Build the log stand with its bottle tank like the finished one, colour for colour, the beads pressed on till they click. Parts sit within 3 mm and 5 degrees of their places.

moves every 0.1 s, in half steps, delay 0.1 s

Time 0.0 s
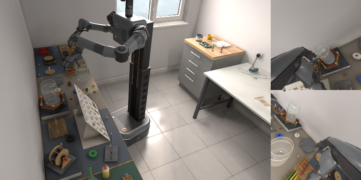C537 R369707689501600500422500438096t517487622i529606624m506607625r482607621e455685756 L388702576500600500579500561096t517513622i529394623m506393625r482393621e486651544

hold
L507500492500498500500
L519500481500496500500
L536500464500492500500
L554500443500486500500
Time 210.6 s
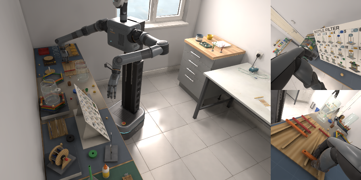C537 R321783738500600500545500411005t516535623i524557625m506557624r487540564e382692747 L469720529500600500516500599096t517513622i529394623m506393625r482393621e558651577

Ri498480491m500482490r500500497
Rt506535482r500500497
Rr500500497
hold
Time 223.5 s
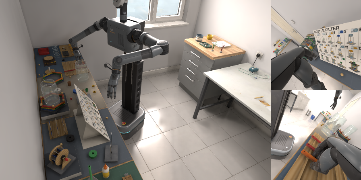C537 R358782738507599486542485411018t517529624i525564625m506564624r487540567e410686774 L469720529500600500516500599096t517513622i529394623m506393625r482393621e558651577

Rt500504500i500497500m500498500
Rt500506500i500495500m500496500
Rt500506500i500495500m500495500
Rt500506500i500495500m500495500
Rt500501500i500498500m500495500
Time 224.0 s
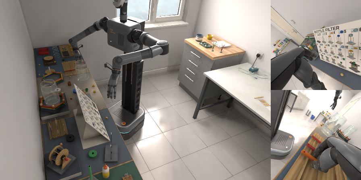C537 R358782738507599486542485411010t517534624i525560625m506561624r487540567e409686774 L469720529500600500516500599096t517513622i529394623m506393625r482393621e558651577

Rt501508497i500496498m500497498
Rt503523491i499489496m500491495r500500497
Rt505535483i499484493m500486492
Rt505537481i499482492m500484492r500500497
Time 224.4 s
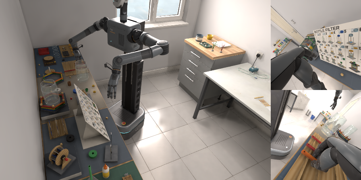C537 R358782738507599486542485411006t517536624i525558624m506558624r487540566e409686774 L470720529500600500516500599096t517513622i529394623m506393625r482393621e558651577

Ri498480491m500484491r500500497
Rr500500497
Rr500500497
Rr500500497
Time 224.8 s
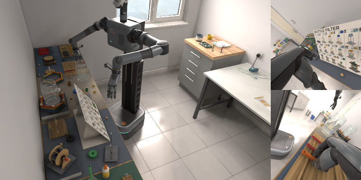C537 R358782738507599486542485411005t516537623i524558624m506558624r487541562e409686774 L470720529500600500516500599096t517513622i529394623m506393625r482393621e558651577

hold
Rt507535481r500501498
R500498500
R500484500
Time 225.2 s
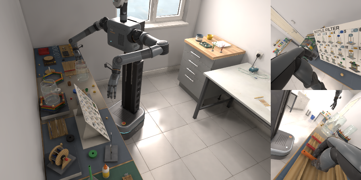C537 R358782738507599486542484411005t516537623i525558624m506558624r487541558e409686774 L469720529500600500516500599096t517513622i529394623m506393625r482393621e558651577

R498462499r500501498
R492436495500504500500
R483418486500510500500
R457436470500520500500e491468506
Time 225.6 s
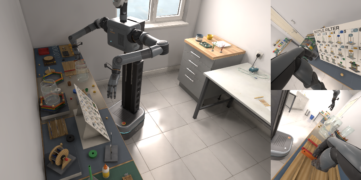C537 R356772738507599486540485410004t516538623i525558624m506558624r486542556e411681776 L469720529500600500516500599096t517513622i529394623m506393625r482393621e558651577

R432466454501530498500e470490490
R416488446504536498500e463506481
R414498445504538498500e460510477
R421500442503538499500
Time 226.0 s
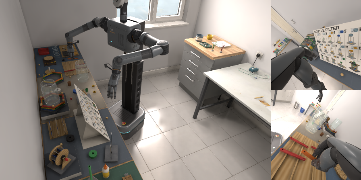C537 R341765728505599487518487403004t516538623i525558624m506558624r486542556e406678775 L469720529500600500516500599096t517513622i529394623m506393625r482393621e558651577

R429498437503538499500
R437498431504538500500
R444498428503538502500e467492481
R448500421503538502500e464484479
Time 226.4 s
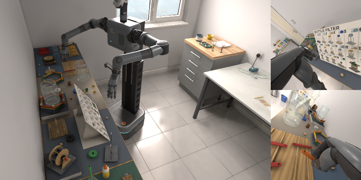C537 R326765714503599489490490401004t516538623i525558624m506558624r486542556e398680770 L470720529500600500516500599096t517513622i529394623m506393625r482393621e558651577

R453500417504538500500e457476475
R458500414503538499500
R463500414502538501500
R467498419503536502500
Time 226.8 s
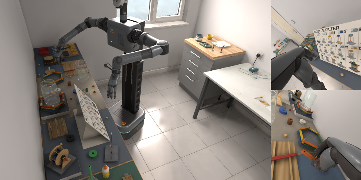C537 R316766696501600492462493408004t516538623i525558624m506558624r486542556e389675764 L469720529500600500516500599096t517513622i529394623m506393625r482393621e558651577

R470498426503532502500
R471498431502530501500
R472500429501530498500
R471500427503532499500
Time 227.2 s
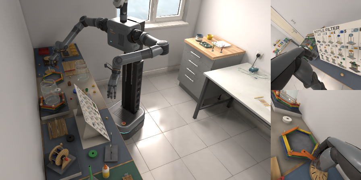C537 R310765680500600495441496419004t516538623i525558624m506558624r486542556e379670755 L470720529500600500516500599096t517513622i529394623m506393625r482393621e558651577

R467500422503536502500
R464500415503538502500
R464502412503538499500
R464502412503538499500
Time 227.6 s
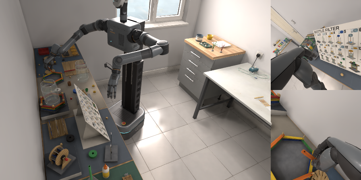C537 R302765663499600497422498437004t516538623i525558624m506558624r486542556e378688746 L469720530500600500516500599096t517513622i529394623m506393625r482393621e558651577

R464502415504538500500
R469504423504534500500
R479510444503524499500
R489514469503512499500
